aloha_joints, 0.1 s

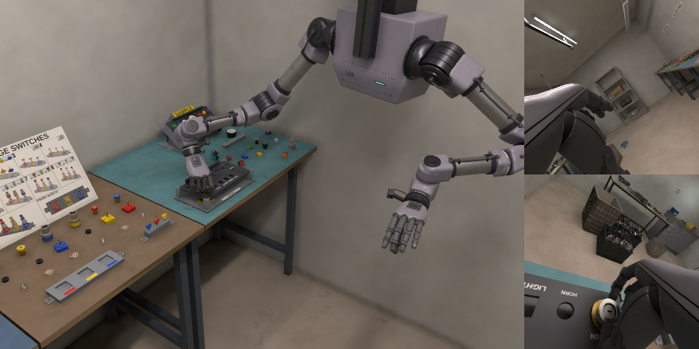R joints 16 29 70 64 -89 -90, 451 -396 61, -1 0 -100, 17 99 0, 19, tips 15 21 109, 23 68 110, 5 43 74, -11 40 66, -27 38 59. L joints -38 49 137 141 53 -96, 379 374 228, 61 22 -77, -72 -26 -64, 96, tips 15 12 123, 26 -105 124, 5 -106 125, -16 -106 122, -40 -102 103. Torso joints 604. Base. Camera 1256 893 981, -56 -67 -49, -77 64 1
[-0.666, 0.859, 2.384, 2.455, 0.933, -1.676, 1.00, 0.015, 0.012, 0.123, 0.026, -0.105, 0.124, 0.005, -0.106, 0.125, -0.016, -0.106, 0.122, -0.040, -0.102, 0.103, 0.288, 0.501, 1.225, 1.123, -1.557, -1.573, 0.20, 0.015, 0.021, 0.109, 0.023, 0.068, 0.110, 0.005, 0.043, 0.074, -0.011, 0.040, 0.066, -0.027, 0.038, 0.059, 0.604, 0.000, 0.000, 0.000]

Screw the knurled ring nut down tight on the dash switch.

[-0.664, 0.859, 2.383, 2.456, 0.933, -1.677, 1.00, 0.015, 0.012, 0.123, 0.026, -0.105, 0.124, 0.005, -0.106, 0.125, -0.016, -0.106, 0.122, -0.040, -0.102, 0.103, 0.100, 0.549, 1.445, 1.114, -1.250, -1.117, 0.15, 0.016, 0.027, 0.107, 0.023, 0.063, 0.107, 0.005, 0.043, 0.073, -0.012, 0.040, 0.065, -0.027, 0.038, 0.058, 0.604, 0.000, 0.000, 0.000]
